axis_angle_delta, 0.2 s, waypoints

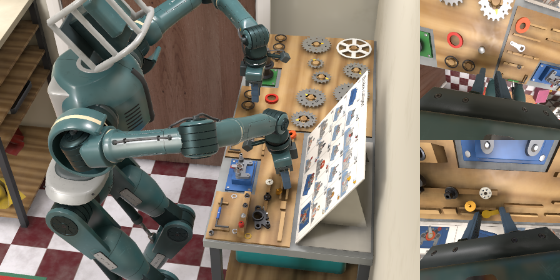R 533 -25 27, 17 0 -99, -25 97 -5, 41. L 418 232 112, -1 0 -100, -1 -100 0, 21. Base. Camera 630 -1411 1428, -16 73 -67, 98 17 -5

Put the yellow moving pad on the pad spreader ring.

right position: -0.1 0.0 -0.1; gripper: 2.7
left position: 0.0 0.0 0.0
